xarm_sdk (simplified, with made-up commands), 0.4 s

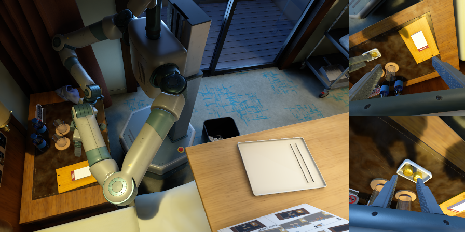R 470 -110 554, 46 10 -88, -21 98 0, 47. L 496 121 761, 23 -12 -96, 48 88 0, 124. Base. Camera 424 734 1769, -34 -45 -83, -87 49 9
right.set_servo_cartesian([470.1, -109.8, 554.3, 180.0, 28.0, -168.1])
right.set_gripper_position(315)
left.set_servo_cartesian([495.8, 121.4, 761.2, 179.9, 15.4, 151.4])
left.set_gripper_position(822)
base.move(0.0, 0.0, 0.0)

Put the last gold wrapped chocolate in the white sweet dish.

right.set_servo_cartesian([461.6, -121.5, 657.2, 179.4, 20.5, -173.1])
right.set_gripper_position(696)
left.set_servo_cartesian([495.7, 121.6, 761.0, 179.9, 15.4, 151.4])
base.move(0.0, -0.1, 0.0)
